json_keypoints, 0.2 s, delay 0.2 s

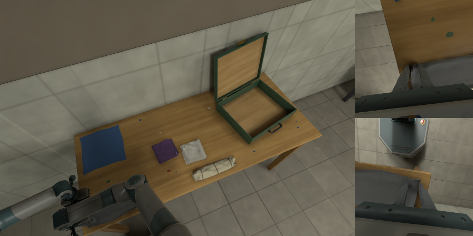R 415 199 14, 1 -3 -100, 0 100 -3, 34. L 512 196 14, -10 -3 -99, 0 -100 3, 31. Base. Camera 156 -260 1168, 51 -17 -84, -37 -93 -4
{"right": {"points": [414.2, 203.1, 134.1, 415.1, 172.1, 15.0, 415.3, 226.4, 13.3]}, "left": {"points": [524.8, 199.9, 133.5, 512.1, 170.7, 15.0, 512.3, 221.7, 13.4]}, "base": [0.0, 0.0, 0.000]}

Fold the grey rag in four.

{"right": {"points": [414.6, 197.3, 131.0, 415.6, 169.9, 12.1, 415.7, 214.4, 10.2]}, "left": {"points": [524.2, 196.1, 131.4, 511.6, 172.0, 12.8, 511.7, 212.0, 11.4]}}
